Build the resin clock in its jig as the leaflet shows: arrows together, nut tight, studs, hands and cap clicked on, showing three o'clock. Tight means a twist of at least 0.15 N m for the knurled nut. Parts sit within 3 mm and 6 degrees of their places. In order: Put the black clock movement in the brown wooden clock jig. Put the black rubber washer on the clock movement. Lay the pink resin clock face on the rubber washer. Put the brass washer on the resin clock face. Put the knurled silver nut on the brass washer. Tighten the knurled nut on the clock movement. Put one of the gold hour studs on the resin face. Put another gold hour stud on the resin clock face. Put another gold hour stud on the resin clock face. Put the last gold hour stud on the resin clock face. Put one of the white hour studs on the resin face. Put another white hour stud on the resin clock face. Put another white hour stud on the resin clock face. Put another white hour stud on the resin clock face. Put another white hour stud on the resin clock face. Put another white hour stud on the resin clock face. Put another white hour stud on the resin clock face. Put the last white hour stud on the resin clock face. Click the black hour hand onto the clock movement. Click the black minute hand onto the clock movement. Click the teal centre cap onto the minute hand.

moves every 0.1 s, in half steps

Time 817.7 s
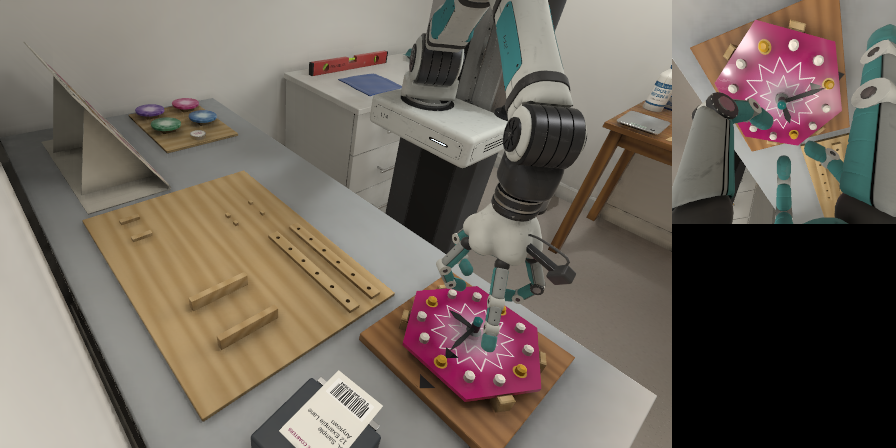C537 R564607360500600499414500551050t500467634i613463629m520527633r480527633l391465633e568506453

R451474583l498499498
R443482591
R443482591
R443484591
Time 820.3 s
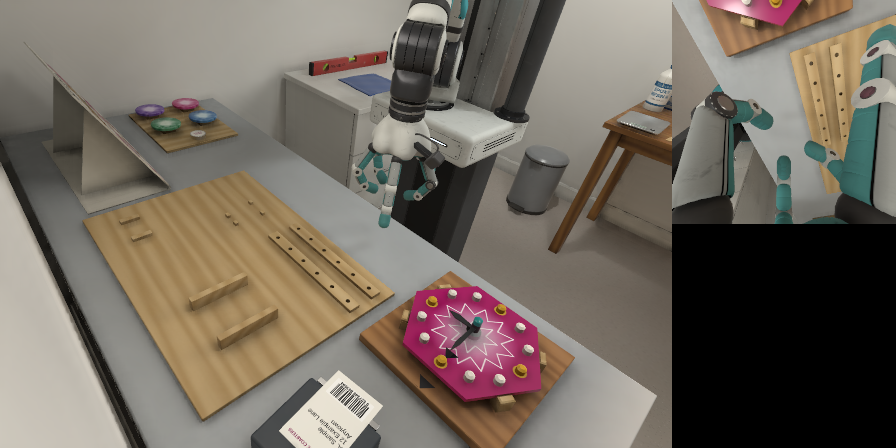C537 R534599408500600500414500551050t500467634i613463629m520527634r480527633l390465632e561483491

done
